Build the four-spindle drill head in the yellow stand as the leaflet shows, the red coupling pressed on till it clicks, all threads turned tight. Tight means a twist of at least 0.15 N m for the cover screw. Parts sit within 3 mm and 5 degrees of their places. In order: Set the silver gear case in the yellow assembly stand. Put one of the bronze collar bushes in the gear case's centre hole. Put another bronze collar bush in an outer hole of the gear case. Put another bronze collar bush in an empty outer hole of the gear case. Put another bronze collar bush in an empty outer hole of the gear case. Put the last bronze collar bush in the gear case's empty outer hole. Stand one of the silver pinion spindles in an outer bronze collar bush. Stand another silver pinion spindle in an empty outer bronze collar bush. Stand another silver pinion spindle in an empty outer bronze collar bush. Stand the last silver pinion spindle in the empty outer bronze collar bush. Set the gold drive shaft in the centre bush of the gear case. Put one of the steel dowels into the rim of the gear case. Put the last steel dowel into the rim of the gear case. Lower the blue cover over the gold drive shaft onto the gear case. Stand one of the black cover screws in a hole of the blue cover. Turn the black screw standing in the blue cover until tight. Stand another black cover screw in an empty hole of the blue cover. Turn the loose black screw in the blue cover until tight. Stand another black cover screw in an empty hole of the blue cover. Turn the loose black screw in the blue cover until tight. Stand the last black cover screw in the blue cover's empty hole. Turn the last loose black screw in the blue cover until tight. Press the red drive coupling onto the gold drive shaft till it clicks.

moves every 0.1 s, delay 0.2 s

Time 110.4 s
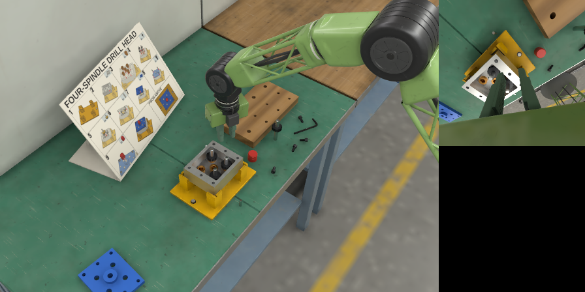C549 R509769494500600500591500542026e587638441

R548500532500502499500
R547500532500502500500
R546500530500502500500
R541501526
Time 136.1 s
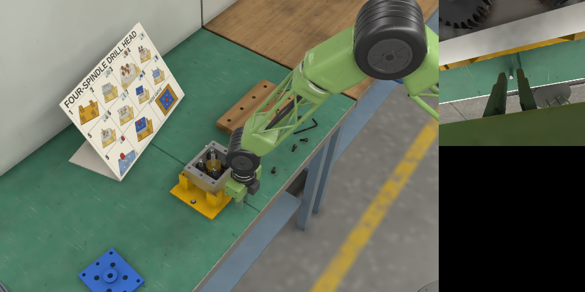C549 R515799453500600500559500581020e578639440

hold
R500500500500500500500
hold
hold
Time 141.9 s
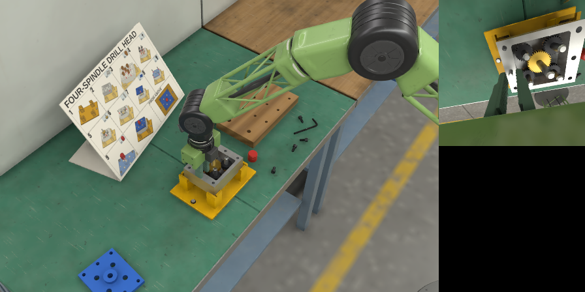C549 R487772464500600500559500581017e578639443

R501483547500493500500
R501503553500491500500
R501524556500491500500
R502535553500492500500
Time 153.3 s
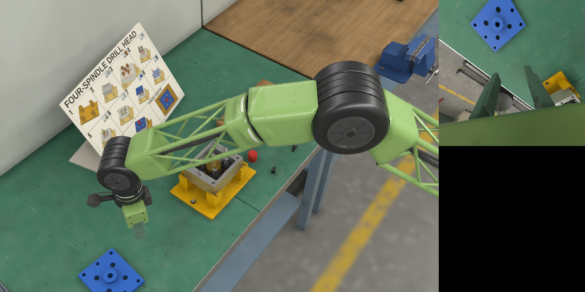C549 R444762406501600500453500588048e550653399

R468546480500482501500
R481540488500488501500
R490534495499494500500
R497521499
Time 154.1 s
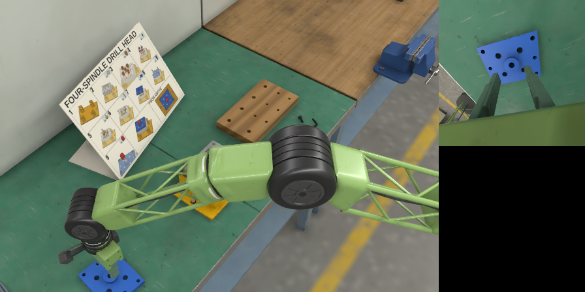C549 R429785396500600500429500570048e536679394

hold
hold
R499502499
R499506499
R499514499
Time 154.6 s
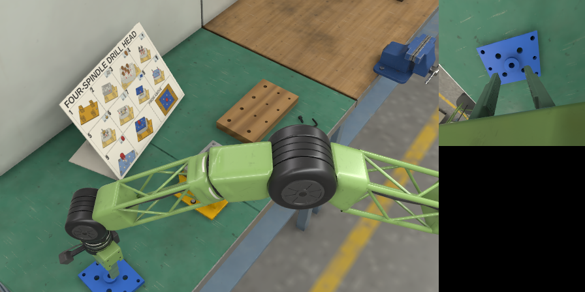C549 R429786396500600500429500570048e536679394

R500520500
R500522500
R500521500
R500515500
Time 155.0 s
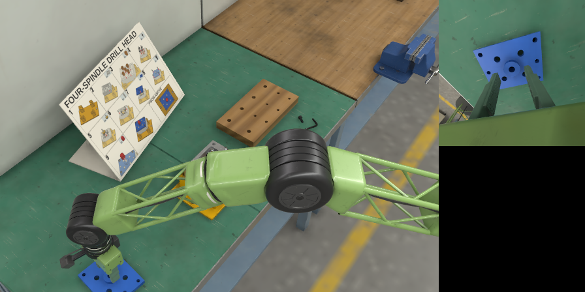C549 R429793396500600500429500570048e535684394

R500509500
hold
hold
R500500500500500500476
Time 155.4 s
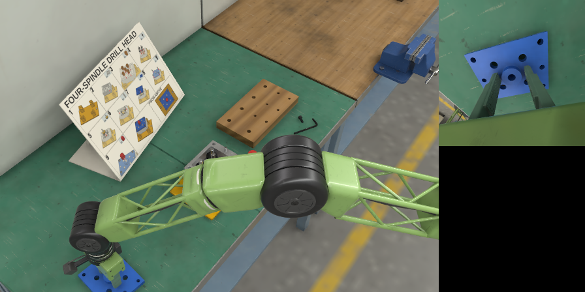C549 R429798396500600500429500570048e534686394

hold
hold
hold
hold
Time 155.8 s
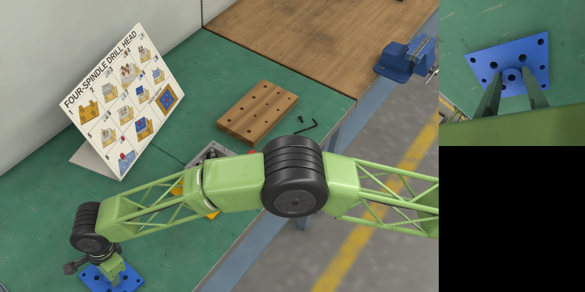C549 R429798396500600500429500570036e534686394

hold
hold
hold
R502496502500501500500
R505491506500503500500
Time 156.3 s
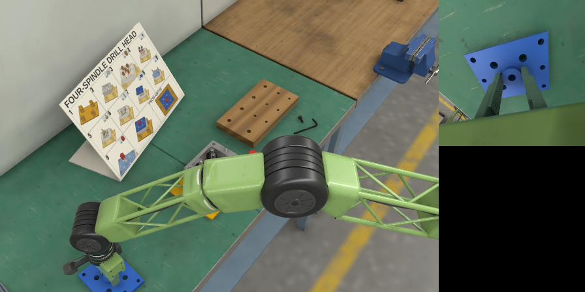C549 R429798396500600500429500570035e534686394

R512477515500508500500
R520463524500513500500
R529451534500517500500
R534448540500521500500
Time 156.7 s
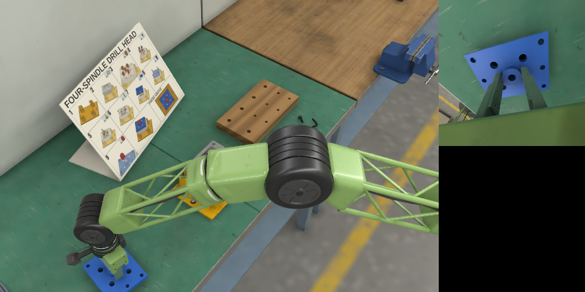C549 R434790402500600500438500578035e538676397

R537447543500523500500
R538449544500524499500
R539455545500524499500
R539465545500524500500
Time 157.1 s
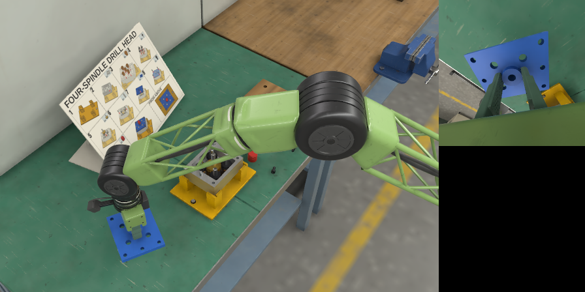C549 R450768421500600500468500595035e552651408

R539478545500524500500
R538489545500524499500
R538496545500524499500
R539498544500523500500
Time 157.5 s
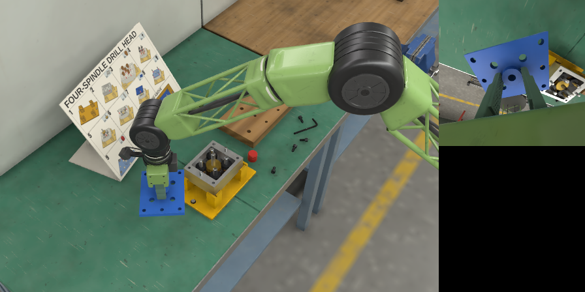C549 R466758441500600500504500600035e564637419

R539497544500523500500
R538498544500523499500
R535498542500522500500
R532500538500520500500
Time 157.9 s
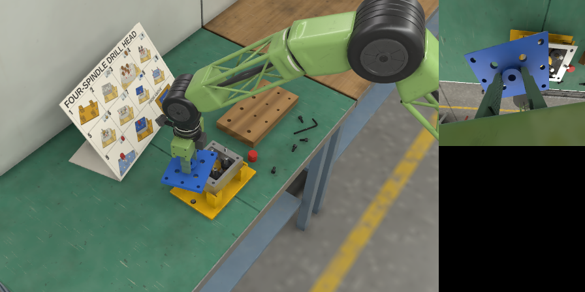C549 R483757461500600500539500592035e574629431

R524504528500515500500
R516509518500510499500
R508510509501505499500
R502508503
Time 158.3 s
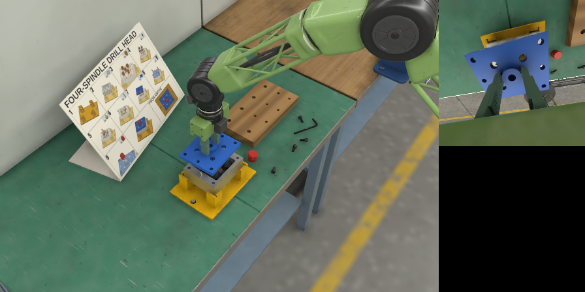C549 R494760474500600500560500580035e579627439

R501503500500500500500
hold
hold
hold
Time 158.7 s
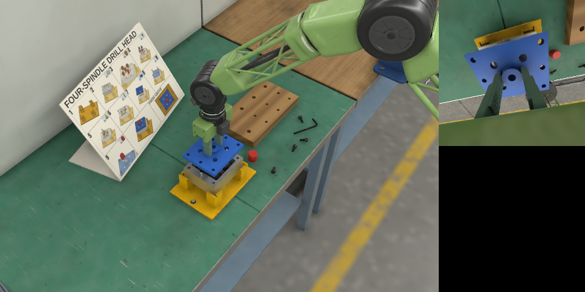C549 R495762475500600500561500579035e579628440

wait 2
R500499500
R499500500
R499501499
R500502499
R501503500
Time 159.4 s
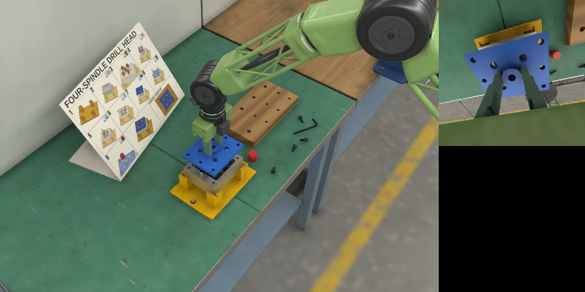C549 R495763474500600500561500579035e578628440

R500504500
R500504500
R500503500
R500503500
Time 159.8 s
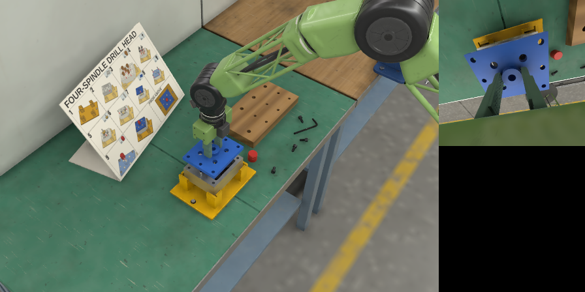C549 R495765474500600500561500579035e577629440

R500504500
R500504500
R500503500
R500503500
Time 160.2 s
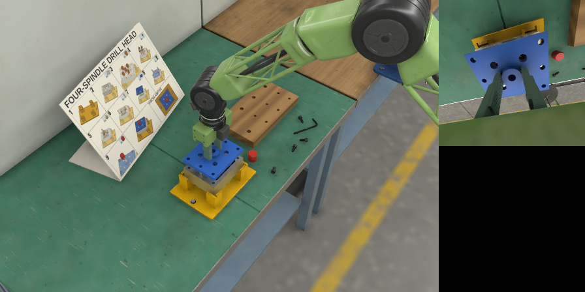C549 R495768474500600500561500579035e577630440

R500503500
R500503500
R500503500
R500503500
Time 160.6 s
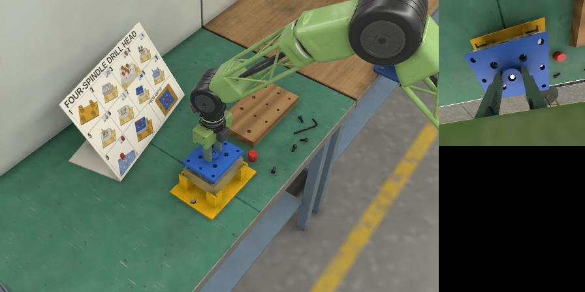C549 R495770474500600500561500579035e576631441

R500503500
R500504500
R500504500
R500504500
